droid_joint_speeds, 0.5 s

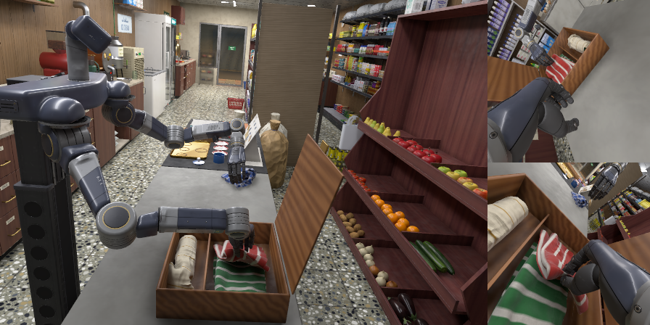R joints 39 62 -71 53 102 -73 -90, 585 -173 109, 15 15 -98, 1 99 15, 0, tips 15 33 125, 21 48 125, 5 49 125, -13 48 122, -27 49 109. L joints 42 65 -55 58 90 -94 -94, 565 241 188, 19 -9 -98, 18 98 -6, 31, tips 15 -24 124, 21 -69 126, 4 -69 125, -12 -70 122, -28 -72 109. Torso joints 630. Base. Camera 538 -1111 745, 4 94 -33, 100 -1 8

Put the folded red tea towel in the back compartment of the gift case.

[0.06, -0.06, 0.02, -0.25, 0.10, -0.06, -0.36, 1.00, 0.000, 0.000, 0.000, 0.000, 0.000, 0.000, 0.000, 0.000, 0.000, 0.000, 0.000, 0.000, 0.000, 0.000, 0.000, 0.00, 0.00, 0.00, 0.00, 0.00, 0.00, 0.00, 0.68, 0.000, 0.000, 0.000, 0.000, 0.000, 0.000, 0.000, 0.000, 0.000, 0.000, 0.000, 0.000, 0.000, 0.000, 0.000, 0.000, 0.000, 0.000, 0.000]
